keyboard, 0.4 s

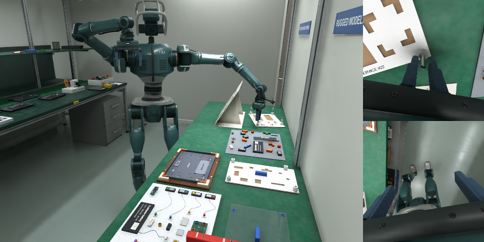R -283 151 1409, 0 100 0, -99 0 -16, 110. L 540 557 1701, 0 100 1, -59 0 -80, 20. Base. Camera 616, 0 32 95, 100 0 0

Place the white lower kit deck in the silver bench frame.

L> a1 f17
